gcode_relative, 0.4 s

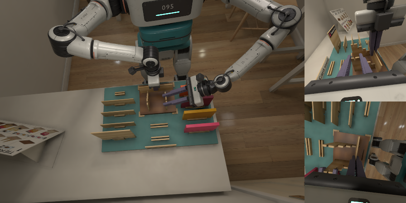R 368 -95 102, 1 1 -100, -100 6 0, 3. L 455 -56 134, -5 -88 -47, -100 6 -1, 33. Base. Camera 761 -97 888, -38 -3 -93, 12 99 -8

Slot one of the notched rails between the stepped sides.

T1 G91 G1 X0.2 Y0.3 Z-8.0 A0.0 B0.0 C0.0 S0.0
T2 G91 G1 X0.0 Y0.0 Z0.0 A0.0 B0.0 C0.0 S0.0
